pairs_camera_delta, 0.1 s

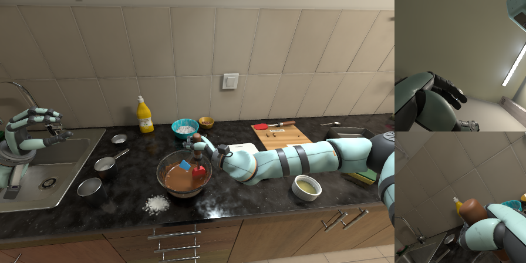R -51 48 494, -99 13 9, -1 -62 79, 0, tips 11 55 90, 18 37 62, 4 32 58. L -291 -9 331, 95 -22 22, 0 71 70, 30, tips 13 -18 104, 18 -61 106, 3 -60 105. Base. Head -6 33. Camera 564, 1 -81 -59

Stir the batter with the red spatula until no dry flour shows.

R: position x=+1 y=+0 z=+0 rotation rx=+0.2 ry=+0.4 rz=-0.5 thumb thumb_x=+4 thumb_y=+23 thumb_z=-21 index index_x=-1 index_y=-4 index_z=-7 middle middle_x=+0 middle_y=+2 middle_z=-4 | L: position x=+0 y=+0 z=+0 grip=-1 thumb thumb_x=+0 thumb_y=+0 thumb_z=+0 index index_x=-1 index_y=+0 index_z=+0 middle middle_x=+0 middle_y=-1 middle_z=+0 | base forward=+0 left=+0 turn_left=+0.0 | head pan=+0.1 tilt=+0.0
